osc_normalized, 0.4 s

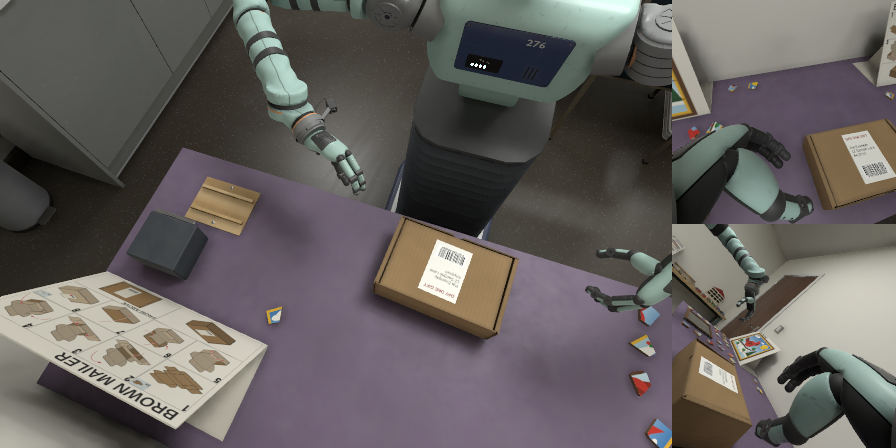R 417 -210 193, 36 53 -77, 43 63 64, 44, tips 12 11 105, 18 68 105, 3 68 105. L 470 219 232, -29 -60 -74, -90 -8 42, 45, tips 13 -10 104, 18 -68 105, 3 -68 105. Base. Camera 768 -76 850, -36 -19 -91, -34 94 -6

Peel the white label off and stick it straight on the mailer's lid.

done
